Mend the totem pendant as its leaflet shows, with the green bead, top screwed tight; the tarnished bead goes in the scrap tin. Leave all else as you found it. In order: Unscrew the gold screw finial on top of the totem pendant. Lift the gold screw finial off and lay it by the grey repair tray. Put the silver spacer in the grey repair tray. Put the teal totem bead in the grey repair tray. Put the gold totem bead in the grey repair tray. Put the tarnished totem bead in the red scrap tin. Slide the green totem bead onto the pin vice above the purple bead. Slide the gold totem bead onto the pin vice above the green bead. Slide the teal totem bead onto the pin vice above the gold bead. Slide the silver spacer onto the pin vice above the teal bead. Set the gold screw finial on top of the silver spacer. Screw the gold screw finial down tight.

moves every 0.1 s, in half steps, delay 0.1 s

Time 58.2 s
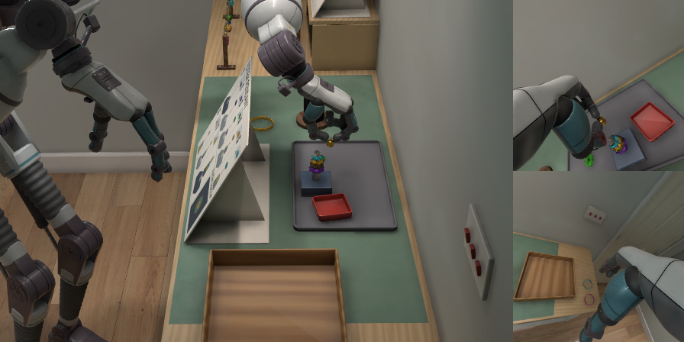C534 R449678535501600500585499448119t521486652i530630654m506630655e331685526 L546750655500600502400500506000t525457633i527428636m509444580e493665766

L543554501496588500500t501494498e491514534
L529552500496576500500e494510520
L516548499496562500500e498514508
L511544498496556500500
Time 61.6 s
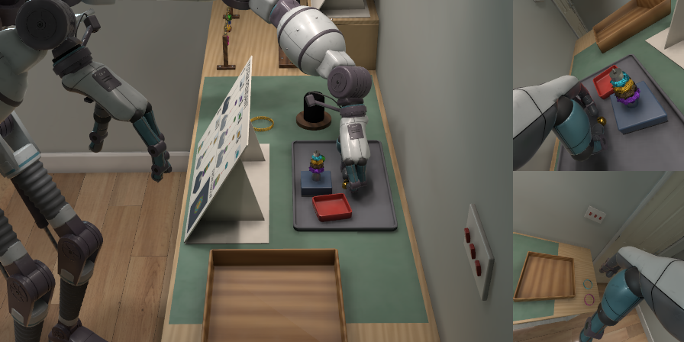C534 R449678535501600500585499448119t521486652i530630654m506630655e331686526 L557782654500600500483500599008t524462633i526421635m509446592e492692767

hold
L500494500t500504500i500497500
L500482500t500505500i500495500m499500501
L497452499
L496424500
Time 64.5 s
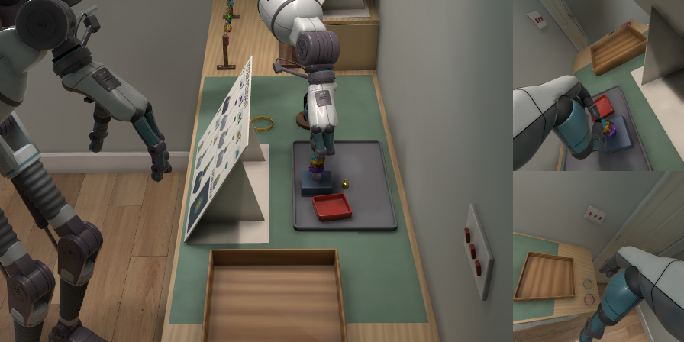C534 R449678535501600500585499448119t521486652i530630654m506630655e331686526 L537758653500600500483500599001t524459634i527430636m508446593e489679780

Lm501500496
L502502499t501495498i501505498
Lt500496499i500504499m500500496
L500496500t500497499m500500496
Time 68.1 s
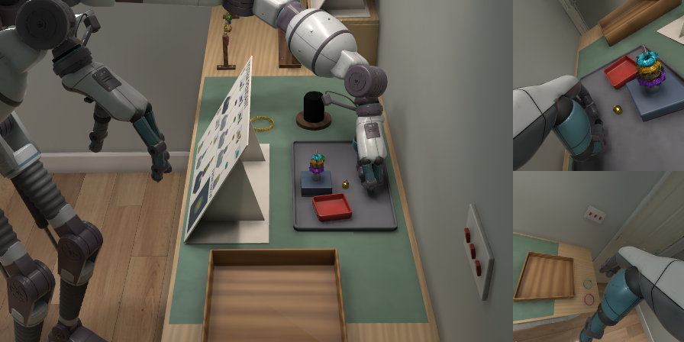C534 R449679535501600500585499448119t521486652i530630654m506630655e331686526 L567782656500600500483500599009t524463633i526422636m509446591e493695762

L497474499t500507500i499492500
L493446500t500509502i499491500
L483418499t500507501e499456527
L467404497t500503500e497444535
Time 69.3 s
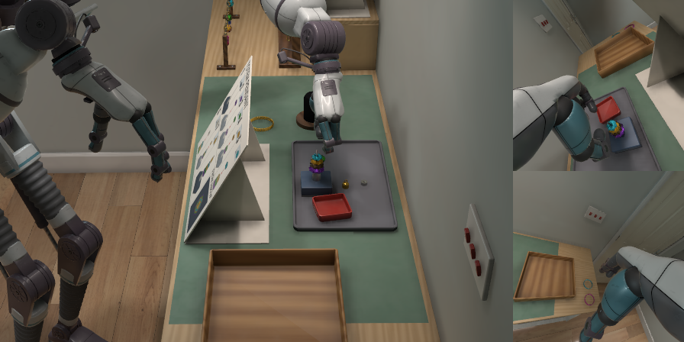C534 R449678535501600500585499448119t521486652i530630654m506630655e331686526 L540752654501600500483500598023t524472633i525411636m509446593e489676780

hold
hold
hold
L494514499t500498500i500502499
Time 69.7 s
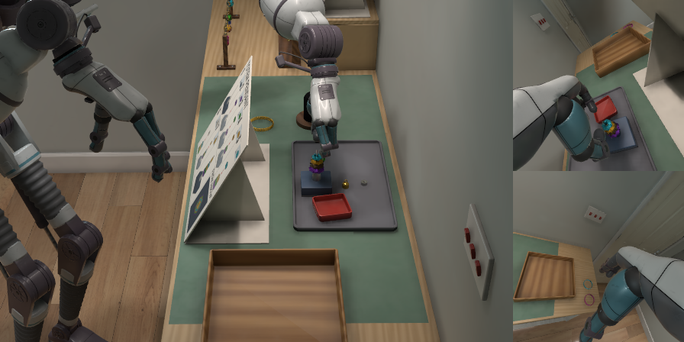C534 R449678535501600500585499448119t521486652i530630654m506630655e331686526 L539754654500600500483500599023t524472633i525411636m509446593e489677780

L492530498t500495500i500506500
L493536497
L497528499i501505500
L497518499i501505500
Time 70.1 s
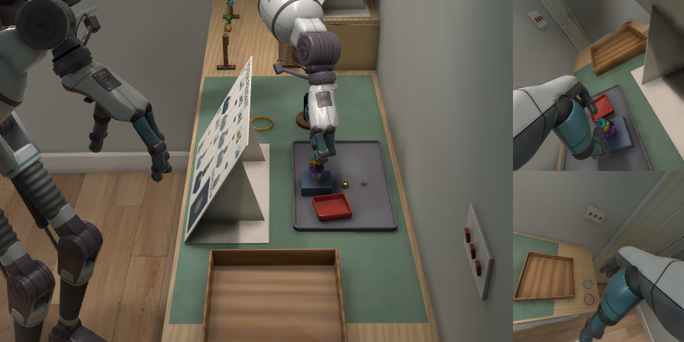C534 R449679535501600500585499448119t521486652i530630654m506630655e331686526 L538760653500600500483500599016t524468633i525417636m509446593e489679780

L498510501t500499500i501505500
Lt500498500i500505500
Lt500497500i500505500
Lt500496500i500505500
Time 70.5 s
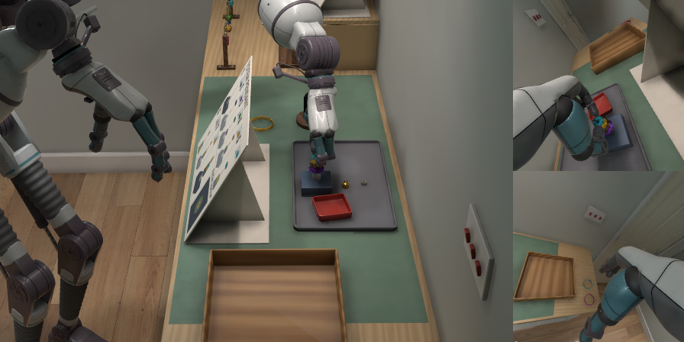C534 R449678535501600500585499448119t521486652i530630654m506630655e331686526 L537761653500600500483500599011t524466633i526423635m509446593e489681780

Lt500496500i501505500
Lt500499499i500501499m500500499
Lt501498498i501503498m500500497
Lm500501496
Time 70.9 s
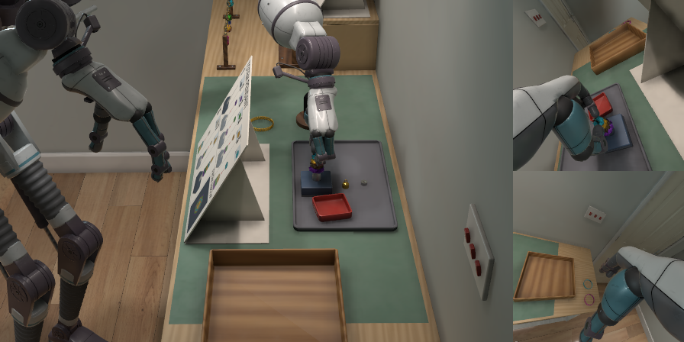C534 R449678535501600500585499448119t521486652i530630654m506630655e331686526 L537761653500600500483500599009t524464633i527425635m509446592e489680780

Lt501496499i501504499m500500496
L500500500t500496499m500500496
L500492500t500495498i501505498m500500496
L500482500t500494498i501506498m500500496e499486503
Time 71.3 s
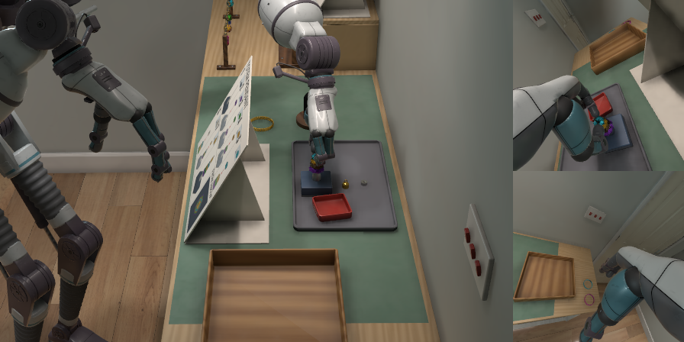C534 R449679535501600500585499448119t521486652i530630654m506630655e331686526 L537761653500600500483500599008t524464633i527425636m509446587e489680780

L502464499t501493498i501507497m500500496
L503452501
L511452514t501492497m500500497
L525464531
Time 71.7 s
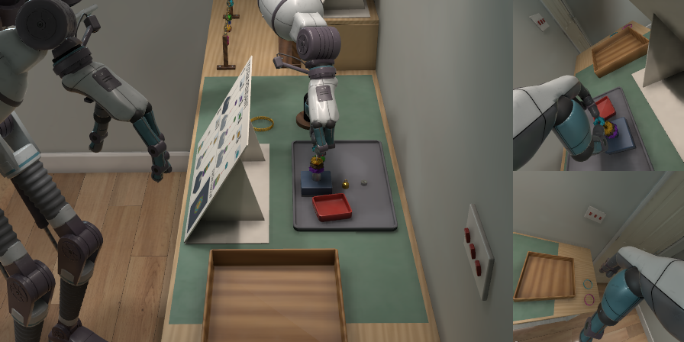C534 R449678535501600500585499448119t521486652i530630654m506630655e331686526 L538752654500600500483500599008t525464634i527426636m509446582e488677781

L542494554i501507497m500499497e491500523
L553526568e489512526
L556550568e491522520
L552566562m500499499
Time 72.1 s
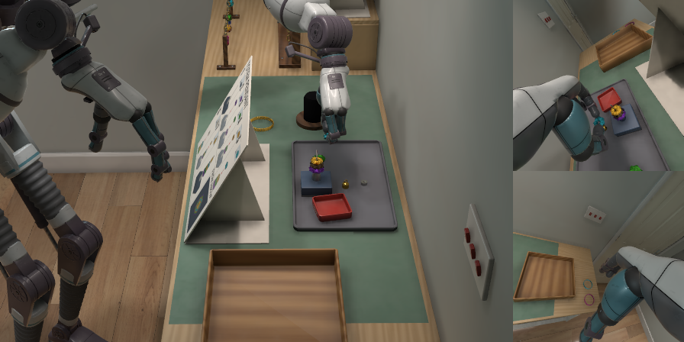C534 R449679535501600500585499448119t521486652i530630654m506630655e331686526 L548756667500600500483500599008t525464634i527425636m509445580e486679786

L543578551
L534586542
L523588528e500534493
L513578516e502528489
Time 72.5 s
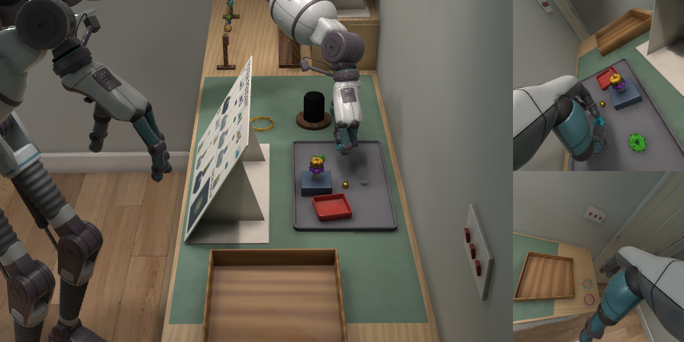C534 R449679535501600500585499448119t521486652i530630654m506630655e331686526 L555770675499600500483500599009t525464634i527425636m509444579e486685787

L505558504e502520489
L500540500
L500520500
L498514501
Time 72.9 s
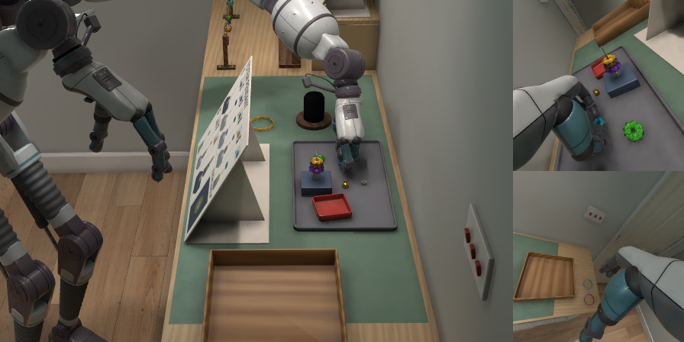C534 R449678535501600500585499448119t521486652i530630654m506630655e331685526 L556781676500600500483500599009t525464634i527425636m509444579e486690784

hold
L500502500
hold
hold
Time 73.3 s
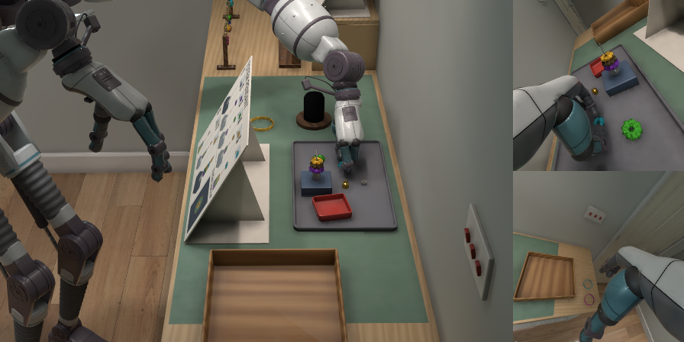C534 R449678535501600500585499448119t521486652i530630654m506630655e330685526 L556782676500600500483500599009t525464634i527425636m509444579e486691784

Lt500496498i500504498
Lt500499500i500501500
Lt500501500i500499500
hold
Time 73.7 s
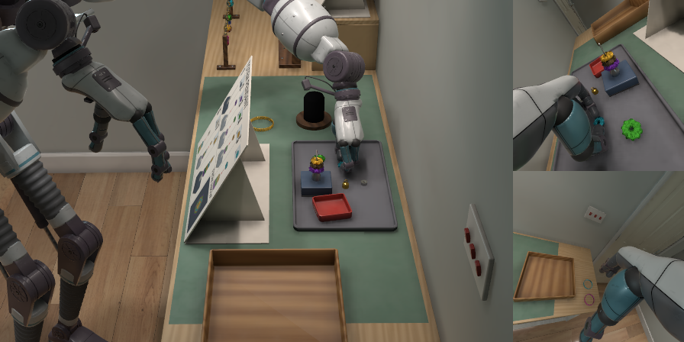C534 R449679535501600500585499448119t521486652i530630654m506630655e330685526 L556782676500600500483500599009t525464634i527425636m509444579e486691784

Lt500502500i500498500
Lt500502500i500498500
Lt500505500i499495500m500500501
Lt500504500i499493500m500501506
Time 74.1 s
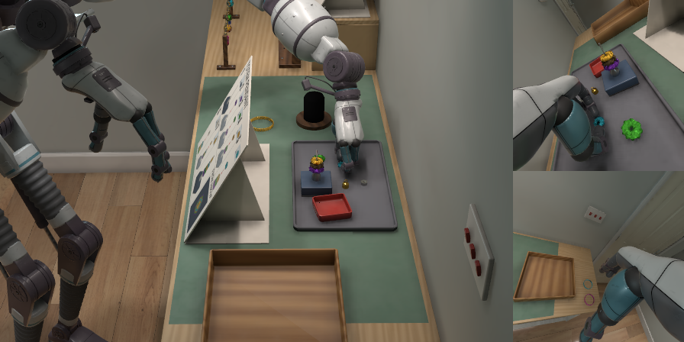C534 R449679535501600500585499448119t521486652i530630654m506630655e330685526 L556783676500600500483500599012t524466634i527423636m509444579e486691784

Lt500501499i499494499m500502509
Lt500498499m500502509
Lt500498500m500500507
Lm499499505
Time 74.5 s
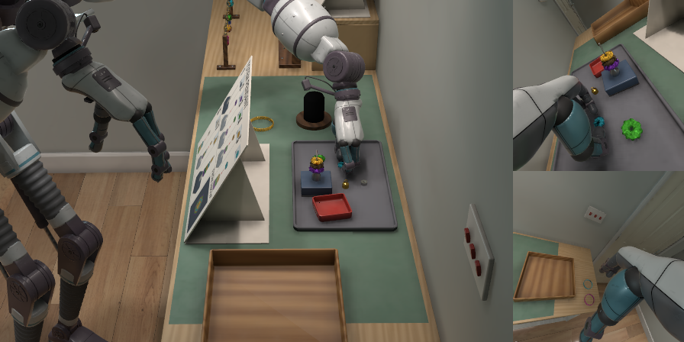C534 R449679535501600500585499448119t521486652i530630654m506630655e330685526 L556782676500600500483500599015t524467633i526417635m509447589e486691784

hold
Lm500500502
hold
L500494500t500504500i500496500
L500484500t500508501i499493500
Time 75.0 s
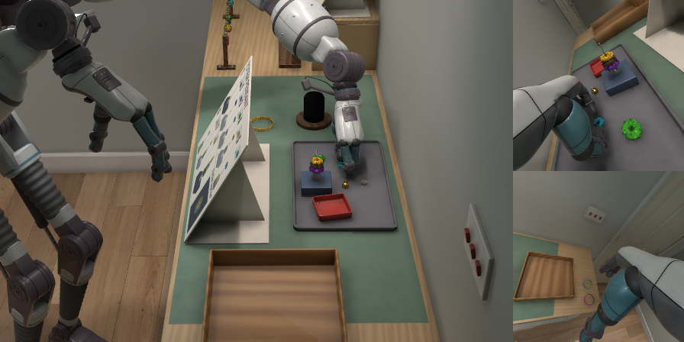C534 R449679535501600500585499448119t521486652i530630654m506630655e330685526 L556782676500600500483500599016t524467634i526416635m509446593e486691784

L498460497t500507500
L495432492
L485410481e499460510
L474404467e502454503
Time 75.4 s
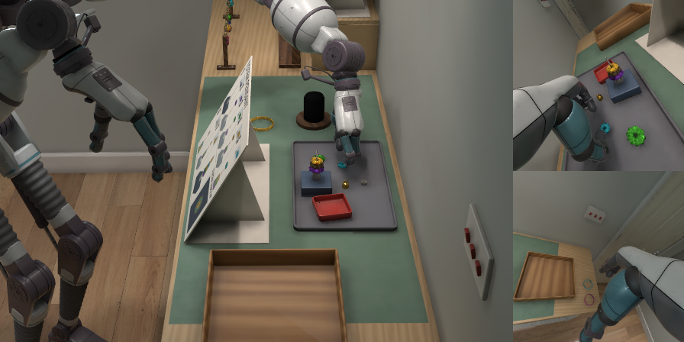C534 R449678535501600500585499448119t521486652i530630654m506630655e331685526 L554770674500600500483500598026t524474634i525410635m509446593e485686786

L464410452e503456498
L456420440e507464488
L449440433e510470479
L447460429e511478474
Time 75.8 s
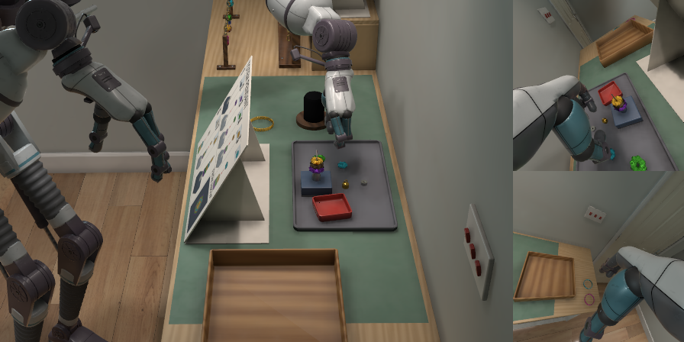C534 R449679535501600500585499448119t521486652i530630654m506630655e331686526 L547755665500600500483500598027t524475634i525410635m509446593e486679786

L454490439e512490471
L471512459
L484520479
L496514493
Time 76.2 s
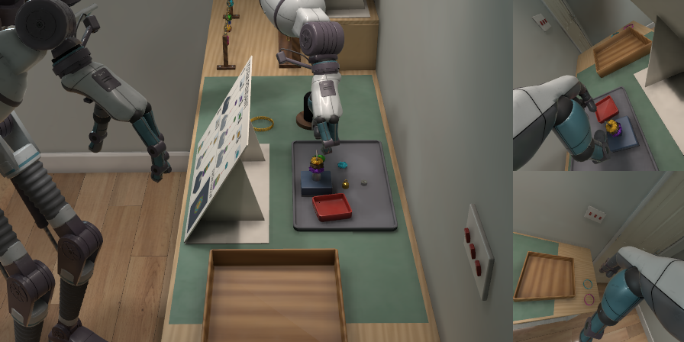C534 R449679535501600500585499448119t521486652i530630654m506630655e331686526 L539754654500600501483499599027t524475634i525410635m509446593e489677780

hold
hold
hold
L494518499t500496500i501504500
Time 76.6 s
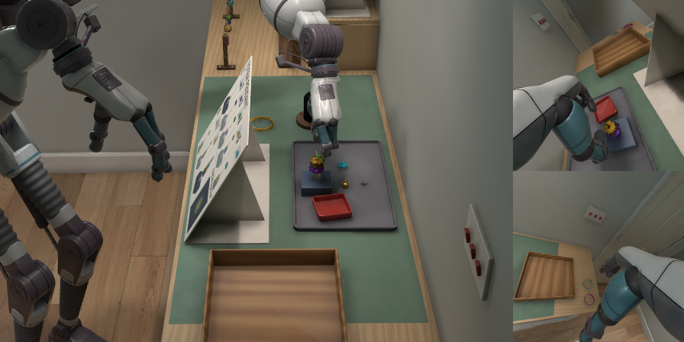C534 R449678535501600500585499448119t521486652i530630654m506630655e331686526 L539754654500600500483500599027t524475634i525410635m509446593e489677780

L492538498t500495500i501505500
L492548498t500495500i501505500
L496538500i500505500
L497526499t499498500i500505500
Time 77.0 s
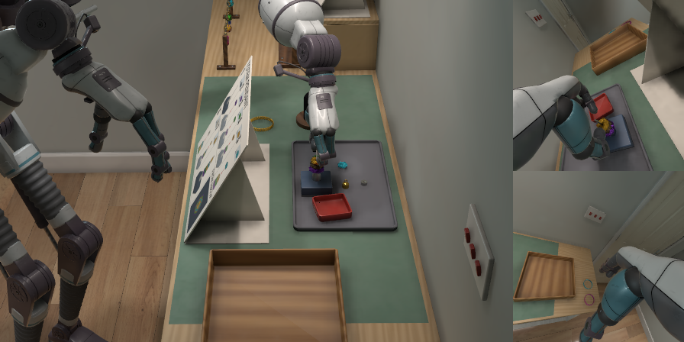C534 R449679535501600500585499448119t521486652i530630654m506630655e331686526 L538762653500600500483500599019t525469634i526415635m509446593e489681779

L498514501i500505500
L500508500t500497500i501505500
L500504500t500497500i500505500e500494500
Lt500496499i500505500
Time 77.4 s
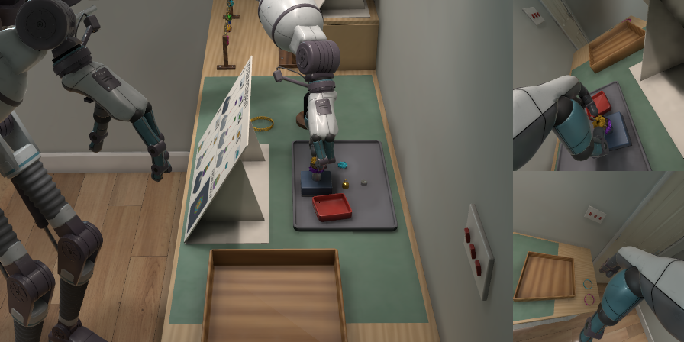C534 R449678535501600500585499448119t521486652i530630654m506630655e331686526 L537764653500600500483500599013t524467634i526422635m509446593e489681779

Lt500501500i500501500
Lt500499499i500502499m500500499
Lt501498498m500500496
Lt501496499i501503499
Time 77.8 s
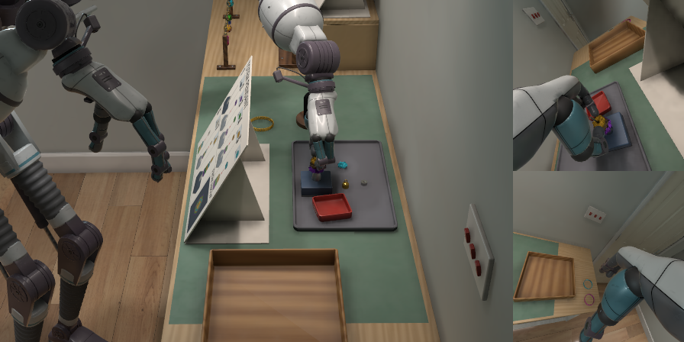C534 R449679535501600500585499448119t521486652i530630654m506630655e331686526 L537764653500600500483500599012t524466633i526423635m509446592e489681779

Lm500500496
Lt500496499i501504499m500500496
Lt500496498i500505498m500500496
Lt500495498m500500496
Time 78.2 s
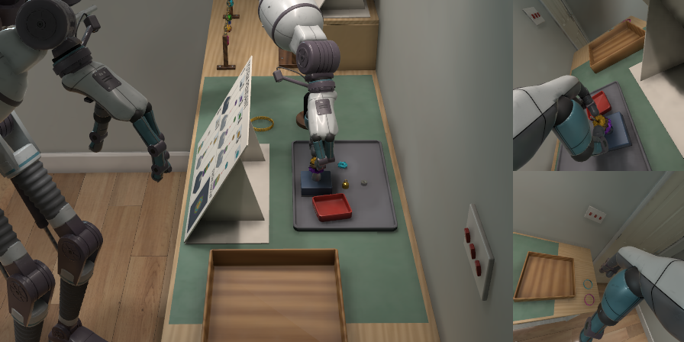C534 R449678535501600500585499448119t521486652i530630654m506630655e331686526 L537764653500600500483500599011t524465634i527423635m509446586e489681779

L500500500
L500488500t500494497i501507497m500500496
L500474500
L499452498
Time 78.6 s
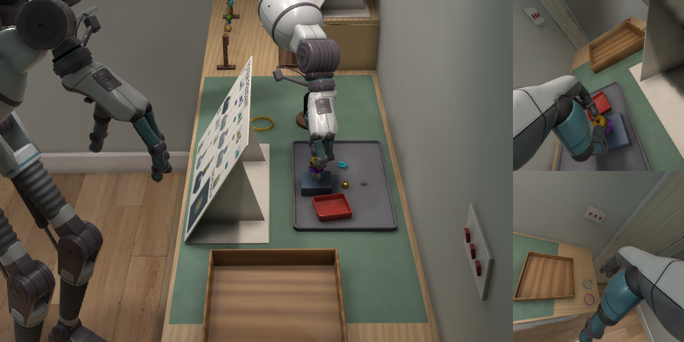C534 R449679535501600500585499448119t521486652i530630654m506630655e330686526 L537763653500600500483500599011t524465634i526423635m509446582e489680779

L501438502m500499498
L515440512e497476509
L531458525
L553486542
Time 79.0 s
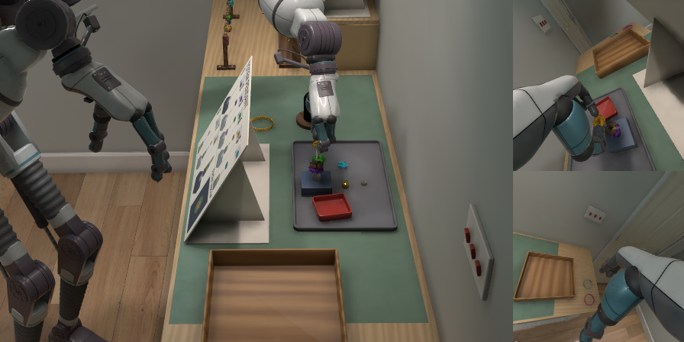C534 R449678535501600500585499448119t521486652i530630654m506630655e330685526 L540751656500600500483500599011t524465634i526423635m509445580e488676782

L567508556
L572528560e497518509
L571540559e498520504
L565552553e499526498
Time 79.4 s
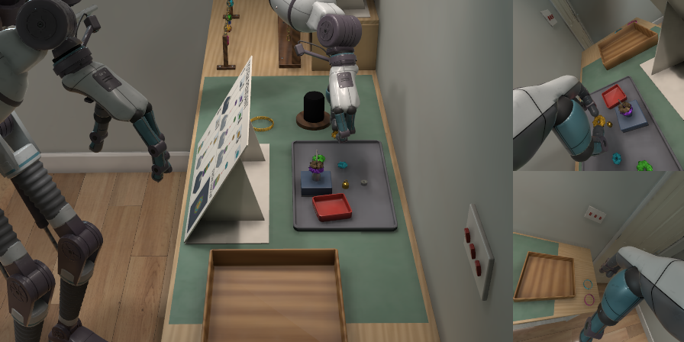C534 R449679535501600500585499448119t521486652i530630654m506630655e331686526 L554755667500600500483500599011t524465634i526423635m509445580e487680783

L560558549e500530496
L553572545e502534489
L546580537m500499499e501538487
L531578523e502536484
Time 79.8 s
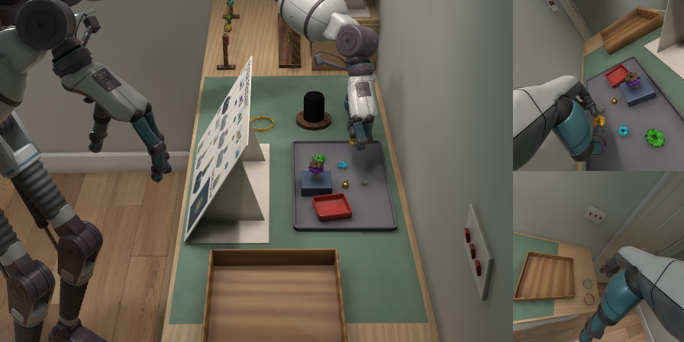C534 R449678535501600500585499448119t521486652i530630654m506630655e330686526 L565769677499600500483500599011t524465634i526423636m509444579e488687781

L518572512e502532484
L506554506
L501536502
L499520498
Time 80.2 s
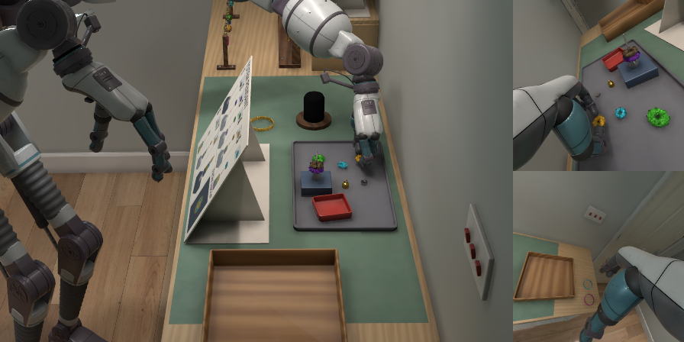C534 R449679535501600500585499448119t521486652i530630654m506630655e331686526 L567781678500600500483500599012t524465634i526423636m509444579e488692778

L500514500
hold
hold
hold
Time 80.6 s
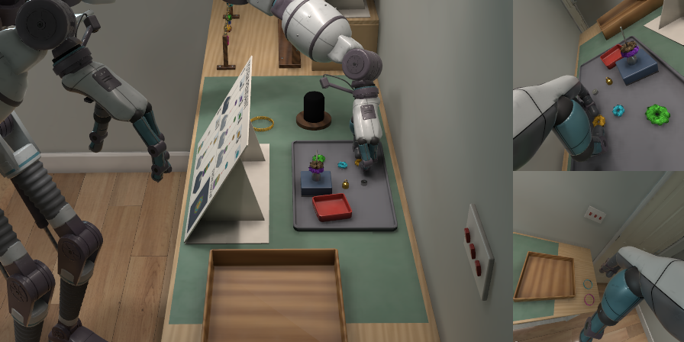C534 R449679535501600500585499448119t521486652i530630654m506630655e331686526 L567782678500600500483500599012t524465634i526423636m509444579e488693778

Lt500497499i500504499
Lt499500500i500501500
Lt500501500i500499500
hold
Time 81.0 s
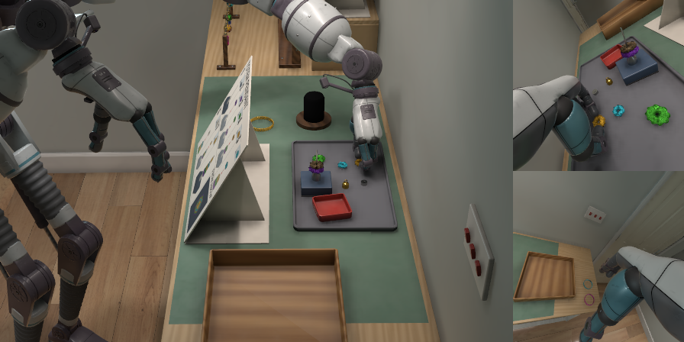C534 R449679535501600500585499448119t521486652i530630654m506630655e331686526 L567782678500600500483500599012t524466634i526422636m509444579e488693778

Lt501502500i500498500
Lt500502500i499498500m500500501
Lt500505500i499493500m500501506
Lt500503500m500500507
Lt500501500m500500507
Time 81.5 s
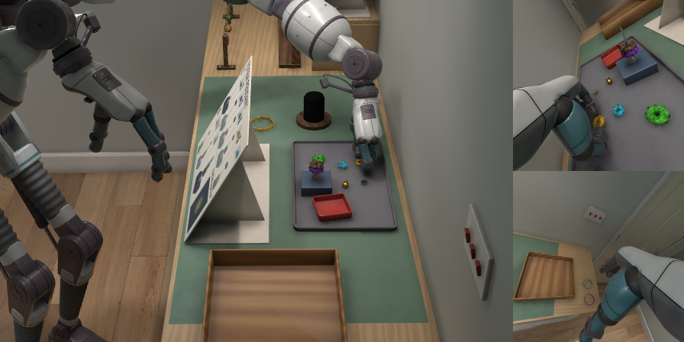C534 R449679535501600500585499448119t521486652i530630654m506630655e331686526 L567782678500600500483500599018t524470634i526417636m509445582e488693778

Lm500500507
Lm500501506
Lm500501505
hold
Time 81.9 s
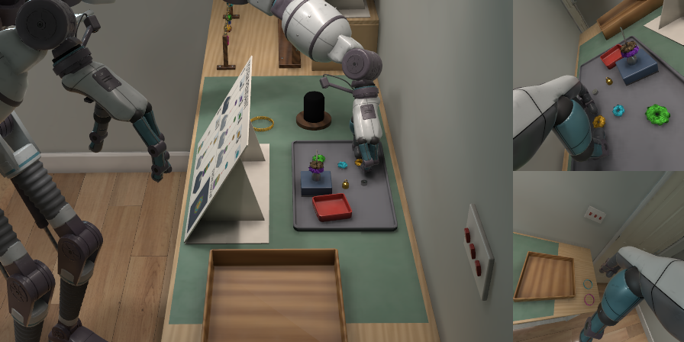C534 R449679535501600500585499448119t521486652i530630654m506630655e331686526 L567782678500600500483500599020t524470634i525415636m509445590e488693778

Lt500499500
hold
L500494500t500503499i500497499
L500484500t500506500i499494499
L496462498t500506500
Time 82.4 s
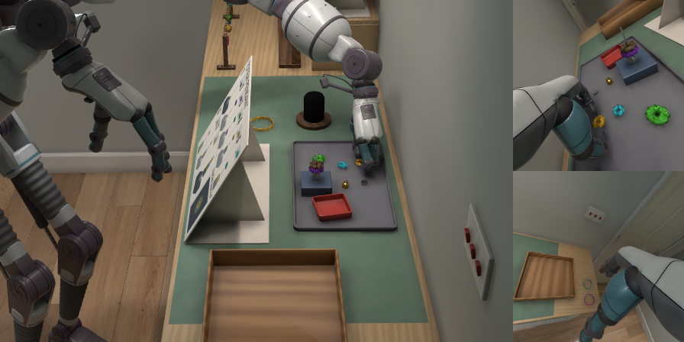C534 R449679535501600500585499448119t521486652i530630654m506630655e331686526 L567782678500600500483500599021t524470633i525413635m509445593e488693778

L490436492e498466516
L479416483i500499500e498456518
L467412471e498456516
L452420459e497460514
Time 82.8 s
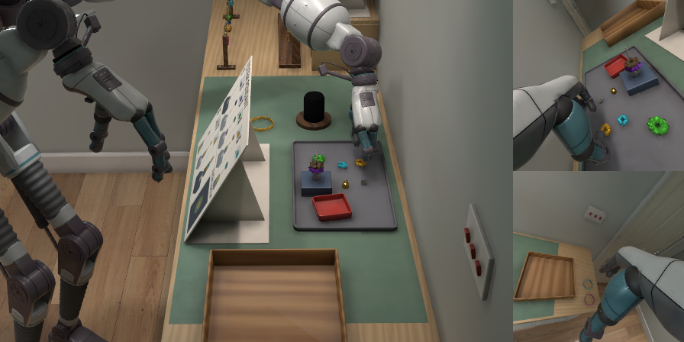C534 R449678535501600500585499448119t521486652i530630654m506630655e331686526 L565768676500600500483500598028t524475633i525409635m509445593e488685782

L443430449e498464508
L437440443e499468503
L433450441e502470496
L430466440e503476493
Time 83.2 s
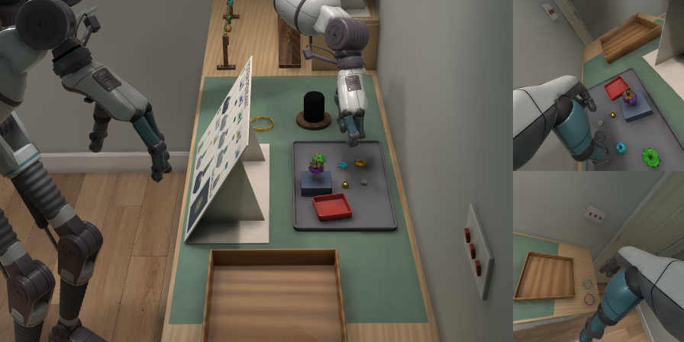C534 R449678535501600500585499448119t521486652i530630654m506630655e331686526 L555755667501600500483500598028t524475633i525409635m509445593e487680783

L431486442e506486487
L445502452e506494484
L465518468
L483520485
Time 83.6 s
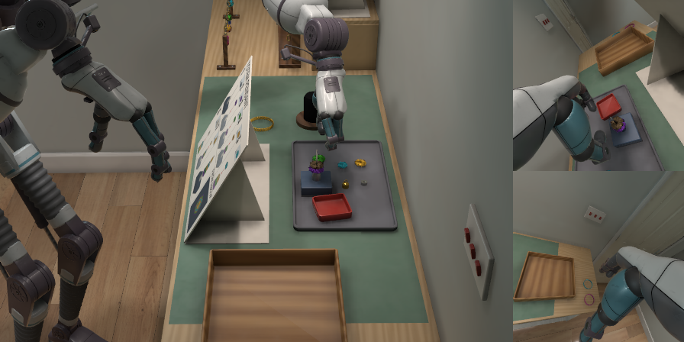C534 R449678535501600500585499448119t521486652i530630654m506630655e331685526 L540752655500600500483500599028t524475633i525409635m509445593e489676780

hold
hold
hold
hold
